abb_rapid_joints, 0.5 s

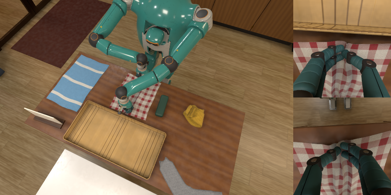R joints 78 32 -80 112 71 -83 6, 323 -5 817, -1 2 -100, -1 100 2, 0, tips 0 -11 146, 12 4 147, -12 4 147. L joints 89 9 -78 34 -96 78 -46, 575 -4 817, 1 3 -100, 2 -100 -3, 0, tips 0 7 144, 12 -3 146, -12 -2 146. Torso joints 478. Base. Camera 913 292 1878, -40 -18 -90, -42 91 0
T_ROB_R: MoveAbsJ [77.8,31.7,-80.4,112.2,70.7,-82.9,6.1], vmax, fine, tool0;
T_ROB_R: g_MoveTo 0.0;
T_ROB_R: Set_thumb [0.0,-10.5,145.7];
T_ROB_R: Set_index [11.5,3.5,147.2];
T_ROB_R: Set_middle [-11.5,4.2,146.8];
T_ROB_L: MoveAbsJ [88.9,8.8,-77.7,34.0,-96.0,78.3,-45.8], vmax, fine, tool0;
T_ROB_L: g_MoveTo 0.0;
T_ROB_L: Set_thumb [0.0,6.6,144.3];
T_ROB_L: Set_index [11.5,-3.5,146.2];
T_ROB_L: Set_middle [-11.5,-1.9,145.6];
Set_torso [478.1];
Set_base [0.0,0.0,0.0];

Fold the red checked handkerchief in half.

T_ROB_R: MoveAbsJ [78.0,32.1,-80.2,112.8,71.1,-83.2,6.3], vmax, fine, tool0;
T_ROB_R: Set_thumb [0.0,17.9,128.6];
T_ROB_R: Set_index [11.5,-20.4,134.2];
T_ROB_R: Set_middle [-11.5,-16.9,134.9];
T_ROB_L: MoveAbsJ [89.2,9.3,-77.7,34.8,-96.0,78.7,-45.3], vmax, fine, tool0;
T_ROB_L: Set_thumb [0.0,-19.3,128.3];
T_ROB_L: Set_index [11.5,18.4,133.7];
T_ROB_L: Set_middle [-11.5,17.8,133.8];
Set_base [0.0,-0.1,0.0];
